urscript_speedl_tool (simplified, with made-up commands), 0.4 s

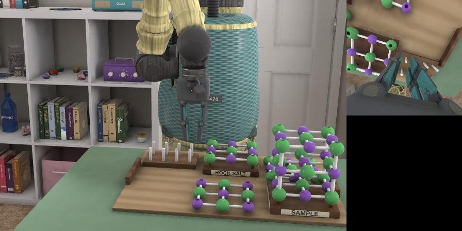R 54 381 1210, 0 100 0, -99 0 14, 22. Camera 490, 0 27 96, 100 -1 0

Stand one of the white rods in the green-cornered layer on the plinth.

speedl(in_tool([0.005, 0.021, 0.055, 0.01, -0.01, 0.00]), a=5)
rq_move(206)
